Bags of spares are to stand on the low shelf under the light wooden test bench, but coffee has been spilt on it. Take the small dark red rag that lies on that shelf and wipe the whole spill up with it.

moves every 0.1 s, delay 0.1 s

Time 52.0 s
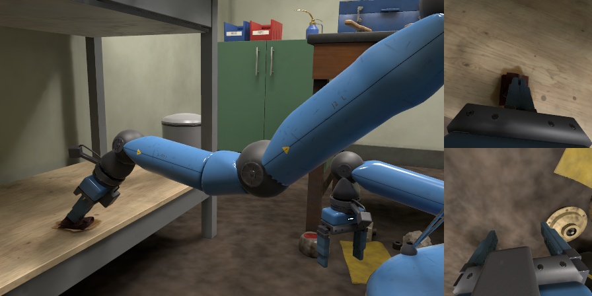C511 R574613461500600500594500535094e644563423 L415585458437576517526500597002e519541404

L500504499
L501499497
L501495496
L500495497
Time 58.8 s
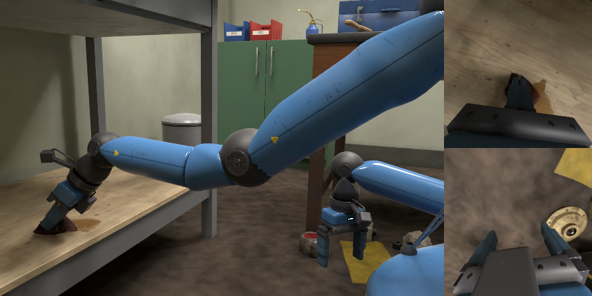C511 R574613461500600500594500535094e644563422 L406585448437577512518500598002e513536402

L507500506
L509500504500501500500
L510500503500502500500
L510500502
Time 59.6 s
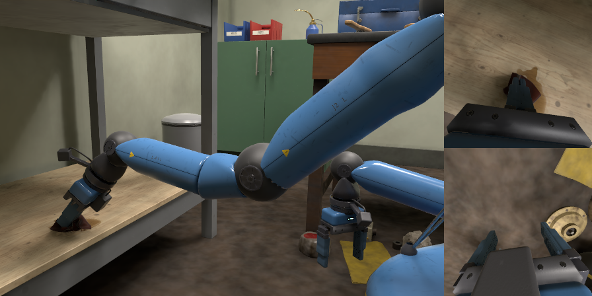C511 R574613461500600500594500535094e644563422 L414585450437576514521500598002e519543401

L509500498
L509500498
L510500498500501500500
L510500497
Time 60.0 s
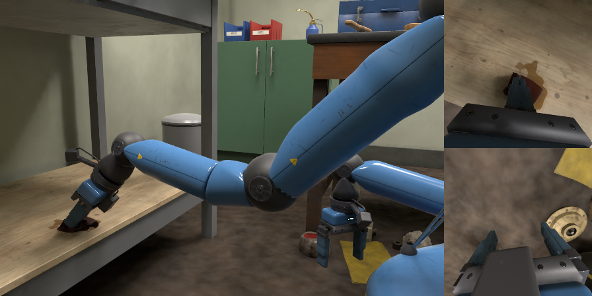C511 R574613461500600500594500535094e644563422 L418585449437576514522500598002e523547399

L508500496
L508500495
L507500494
L506500493500499500500
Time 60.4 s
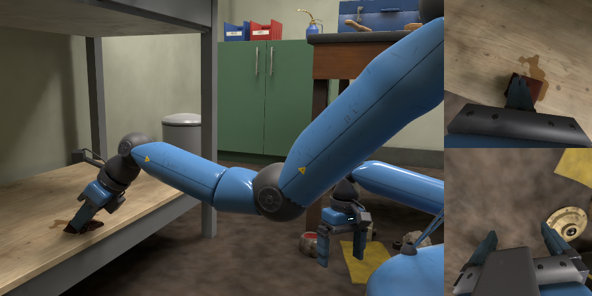C511 R574613461500600500594500535094e644563422 L421585447437576514522500597002e526550397

L504499494
L503499496
hold
hold
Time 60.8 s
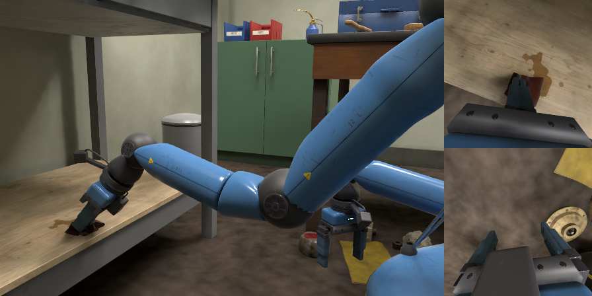C511 R574613461500600500594500535094e644563422 L423585445437576514521500598002e528552396

hold
L501500502
L502501505500501500500
L503501510500502500500
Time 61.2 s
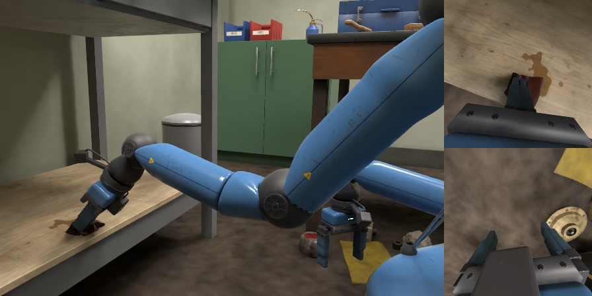C511 R574613461500600500594500535094e644563422 L423585446437576514522500598002e528552396

L504500514500502500500
L505500515500502500500
L505500514500503500500
L505500515500503500500
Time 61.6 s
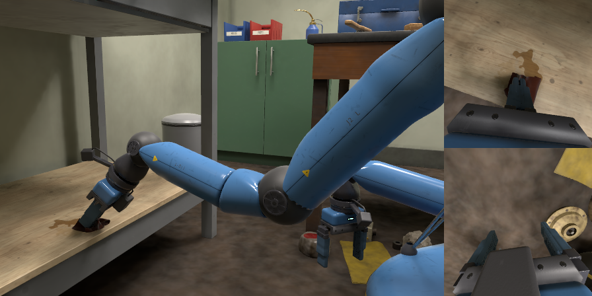C511 R574613461500600500594500535094e644563422 L425585452437576516525500597002e528551399

L504500515501503499500
L504500514
L504500514500502500500
L504500515500503500500
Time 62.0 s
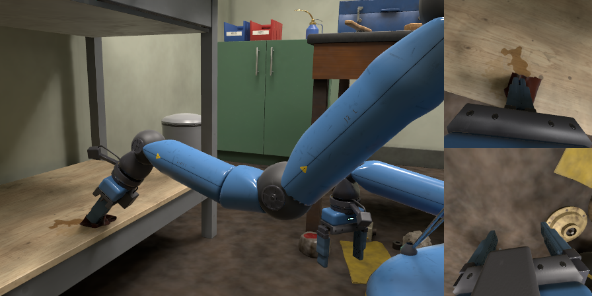C511 R574613461500600500594500535094e644563422 L427585458438577519529500596002e528550401

L503500515500503500500
L500500514500502500500
L497500514500502500500
L492500510
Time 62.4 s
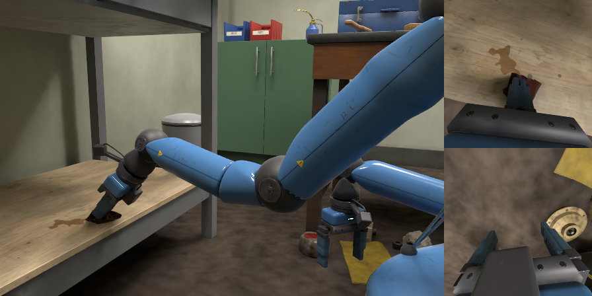C511 R574613461500600500594500535094e644563422 L427585465439577520532500595002e526547404

L489500504500500500500
L487500497500498500500
L487500493
L487500492501498500500
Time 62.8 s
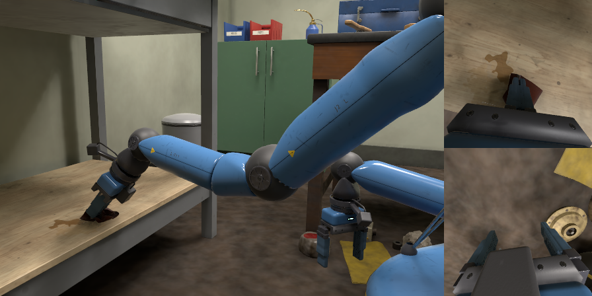C511 R574614461500600500594500535094e644563422 L422586465439577520531500595002e522543406

L488500492500498500500
L488500493500498500500
L488500494500498500500
L488500494
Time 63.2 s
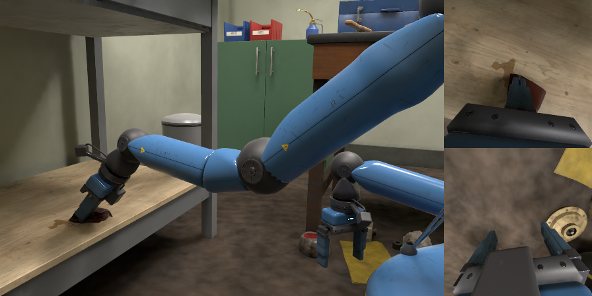C511 R574613461500600500594500535094e644563422 L417585462438577518527500596002e519539406

L488500495500499500500
L489500495500498501500
L490500495
L490500495500499500500
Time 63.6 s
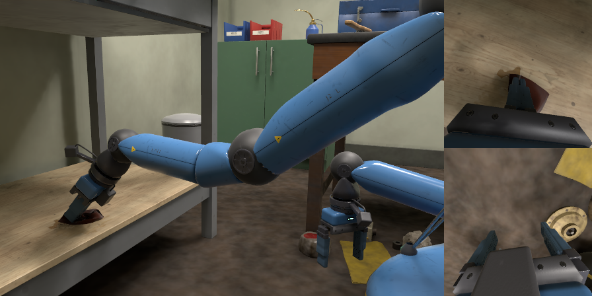C511 R574613461500600500594500535094e644563422 L411585459437576516525500597002e515536406

L490500495500498500500
L491500494
L492500493501499502500
L492500492501498502500
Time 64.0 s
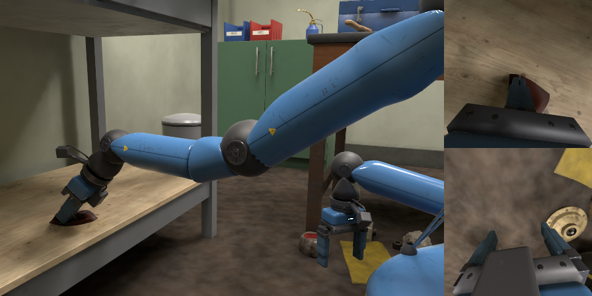C511 R574613461500600500594500535094e644563422 L407585457436576516523500597002e513533406

L492500492
L492500492500499502500
L493500491500498502500
L494500491500498502500
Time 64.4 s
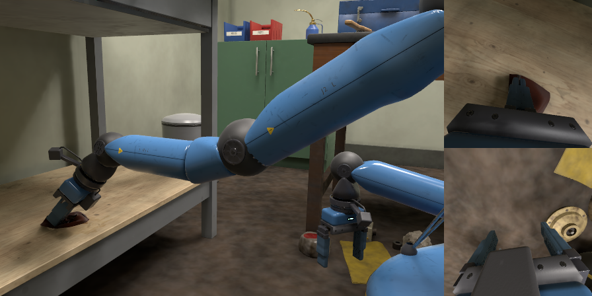C511 R574613461500600500594500535094e644563422 L404585453434574514521500598002e511532405

L494500491
L495500490500498501500
L496500489
L496500490500498500500
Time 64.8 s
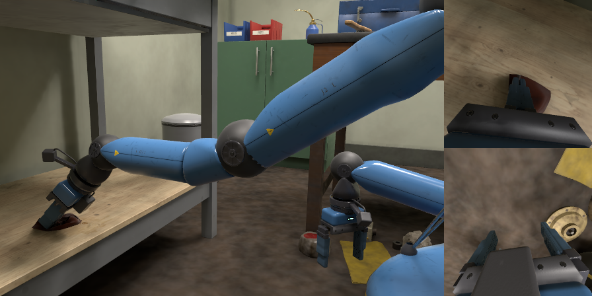C511 R574613461500600500594500535094e644563422 L402585448433573512518500598002e511533403

L495500490
L495500489500498500500
L495500489500498500500
L496500490500498500500
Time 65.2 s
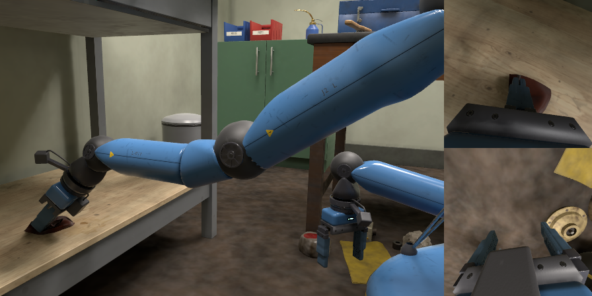C511 R574613461500600500594500535094e644563422 L399585444432573511515500599002e510533401

L496500489500498500500
L496500489500498499500
L496500489500498499500
L497499491
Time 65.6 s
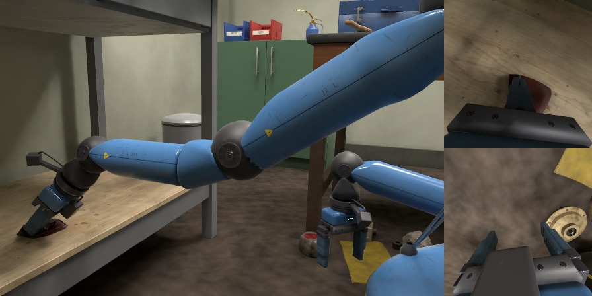C511 R574613461500600500594500535094e644563422 L398585440433573509513500599002e509532400

L499499494500499500500
hold
L499499499
hold
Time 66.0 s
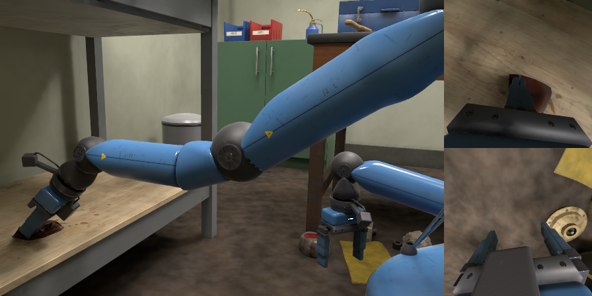C511 R574613461500600500594500535094e644563422 L397585438433573508512500599002e509533399

L500499500
L501500501
L502500504500501500500
L503500508
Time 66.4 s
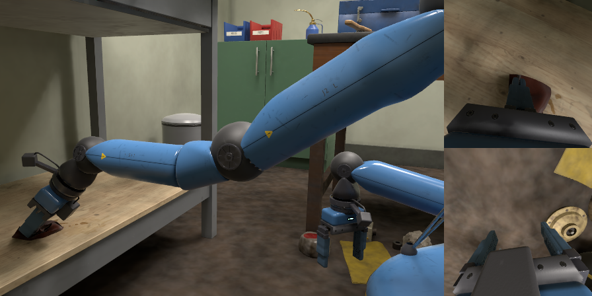C511 R574613461500600500594500535094e644563422 L398585439433573509513500599002e509533399

L506500515500502500500
L508500520500503500500
L508500521500503500500
L508500520500503501500
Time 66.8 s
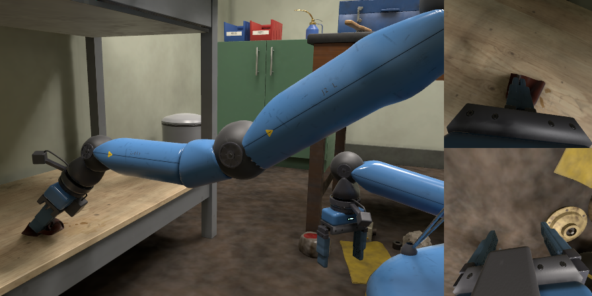C511 R574613461500600500594500535094e644563422 L401585446433573511516500599002e510532402

L506500518501503502500
L504500514501503502500
L503500513
L502500512500502501500
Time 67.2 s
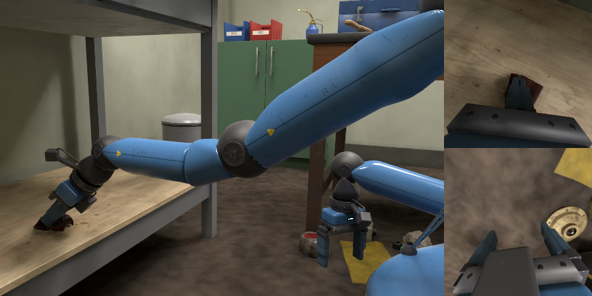C511 R574613461500600500594500535094e644563422 L403585453432572514520500598002e511532405

L501500511501503502500
L501499511501503503500
L499499511501504504500
L498499511501504505500
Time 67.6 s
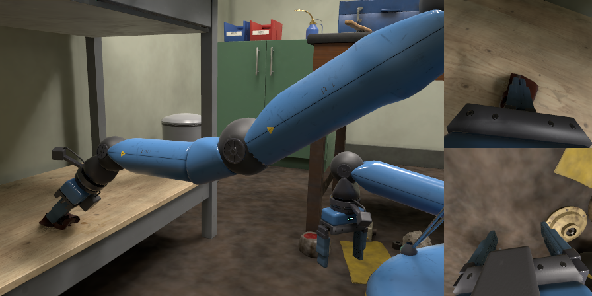C511 R574614461500600500594500535094e644563422 L403585458429568518525500597002e512532406

L497499510502504506500
L498499510502504506500
L501500509501503503500
L504500509
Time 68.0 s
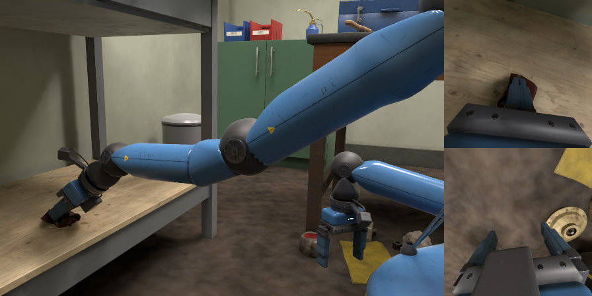C511 R574613461500600500594500535094e644563422 L403585462426563523530500595002e512532407

L506500506499500497500
L508500503499499495500
L509500498499497494500
L509501494498496493500
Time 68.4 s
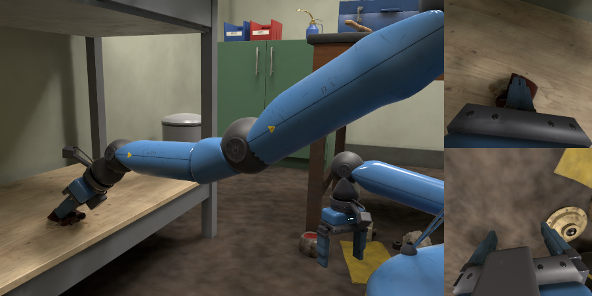C511 R574614461500600500594500535094e644563422 L406585464429568521528500596002e513532408

L508501493498497493500
L507500493498499493500
L507500492498499494500
L507500491499499495500
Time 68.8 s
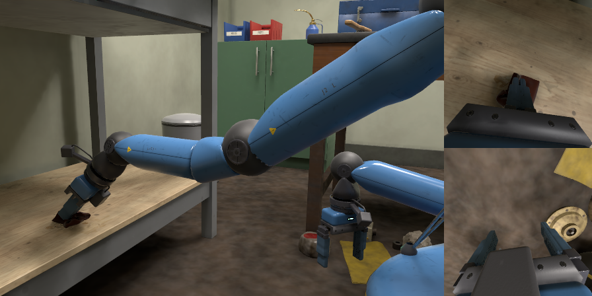C511 R574613461500600500594500535094e644563422 L409585460436575517525500597002e514533407

L506500491
L506500492
L507500493
L508500496
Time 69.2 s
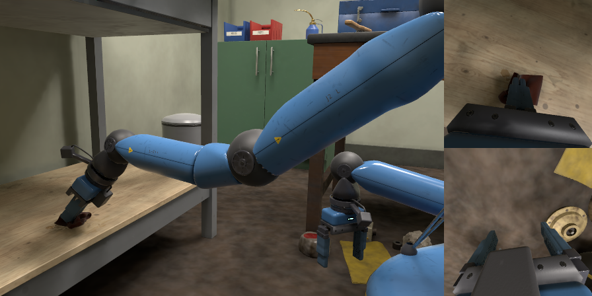C511 R574614461500600500594500535094e644563422 L412585457438576516525500597002e516538405

L509500500
L510500503500501500500
L510500505
L509500506500501500500
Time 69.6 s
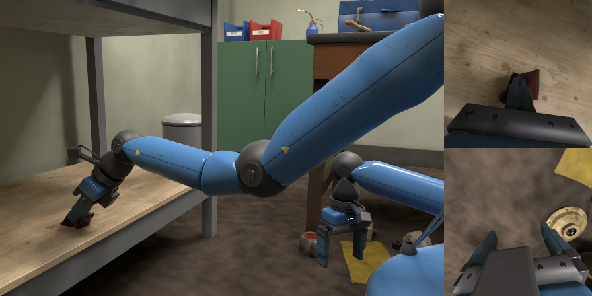C511 R574613461500600500594500535094e644563422 L416585457438576517526500597002e520542404

L509500506500502500500
L510500505
L510500503500501500500
L511500500500501500500
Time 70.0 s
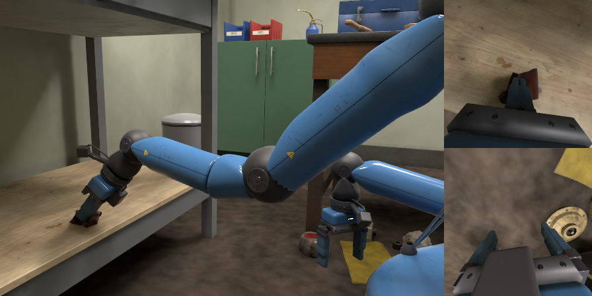C511 R574613461500600500594500535094e644563422 L421585459438576518527500596002e523545404

L512500498
L513500498500501500500
L514500499
L514500501500502500500
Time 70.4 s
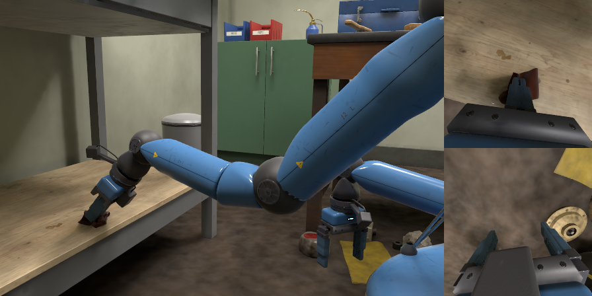C511 R574614461500600500594500535094e644563422 L427585459438576519529500596002e527549401

L512500509500503499500
L510499518500503499500
L508499524500504500500
L505499526500504500500
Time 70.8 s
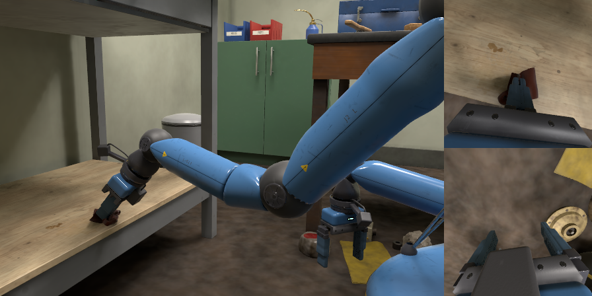C511 R574614461500600500594500535094e644563422 L431585466439577522533500594002e529549404

L502499521500503500500
L502499515500503500500
L501500507
hold
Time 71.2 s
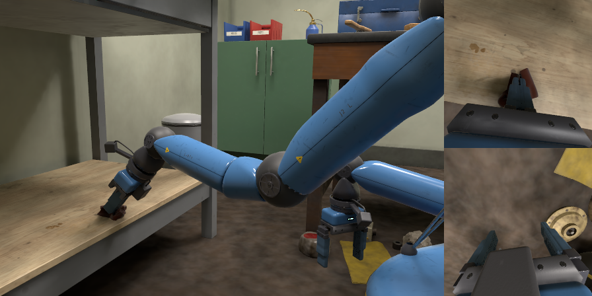C511 R574614461500600500594500535094e644563422 L432585472440577524537500593002e528546407

L500499500
hold
L499500499
L494500496500499500500
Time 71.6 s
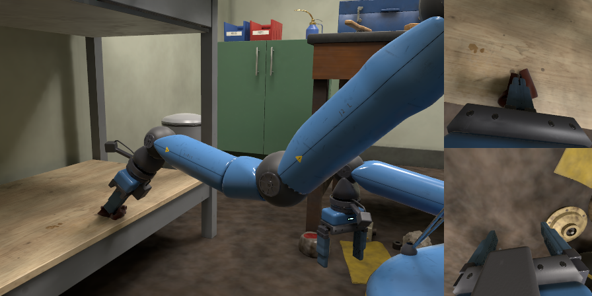C511 R574613461500600500594500535094e644563422 L432585472440577524537500593002e528546407

L487500492500498500500
L477499486500496500500
L469500480500494500500
L467499478500494500500
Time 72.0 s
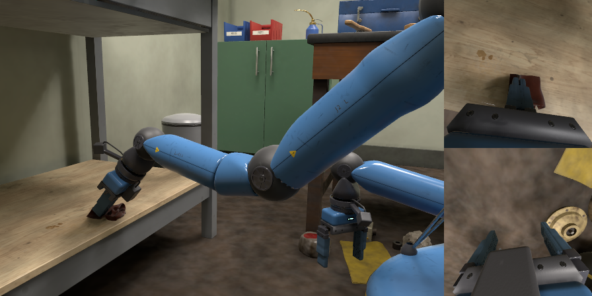C511 R574613461500600500594500535094e644563422 L422585467439577520531500595002e522542407

L470500478500495500500
L477500481500496501500
L485500485500497501500
L491500488500498500500
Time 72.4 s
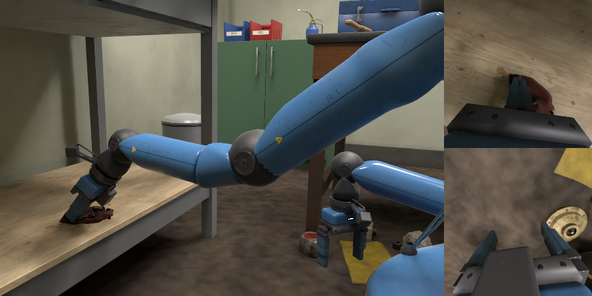C511 R574613461500600500594500535094e644563422 L411585458437576516525500597002e516537406

L494500489500498500500
L495500489500498500500
L495500490500498500500
L495500491500498500500
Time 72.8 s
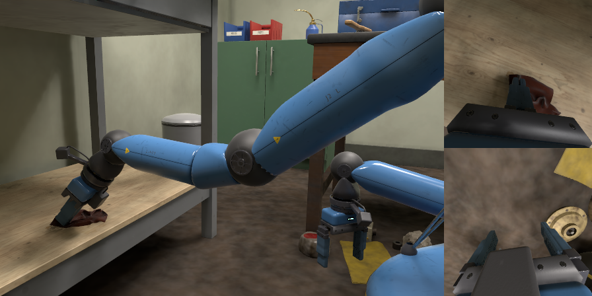C511 R574613461500600500594500535094e644563422 L409585454437576514522500598002e514536404

L495500491
L495500492500499500500
L494500493500498500500
L493500494
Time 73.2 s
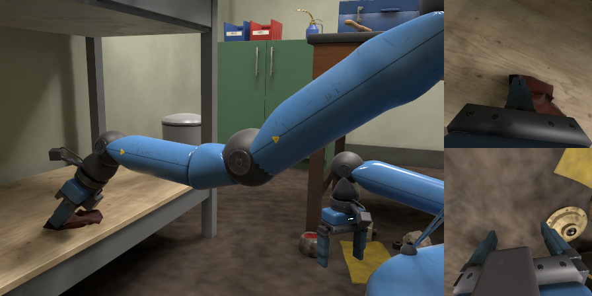C511 R574613461500600500594500535094e644563422 L407585450437576513520500598002e513536403

L493500494500499500500
L493500496500499501500
L492500498501499502500
L492499500501499504500
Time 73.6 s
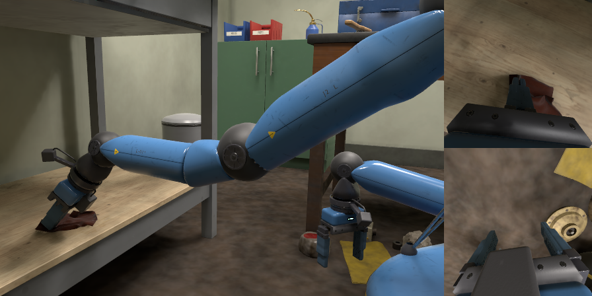C511 R574613461500600500594500535094e644563422 L403585449436575512519500598002e511533403

L492499501501500505500
L493499504501501505500
L494499505501502506500
L495499507501503506500
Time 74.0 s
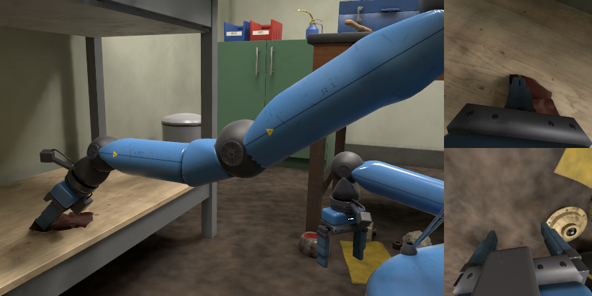C511 R574613461500600500594500535094e644563422 L400585450430570514520500598002e511533403

L496500507501503505500
L497500508501503504500
L499500509501502503500
L501500509500502502500
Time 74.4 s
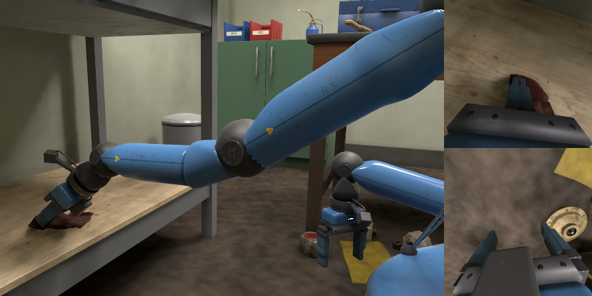C511 R574613461500600500594500535094e644563422 L399585453426565518524500597002e511532404

L503500508
L504500508500501499500
L505500507
L506500505500500498500
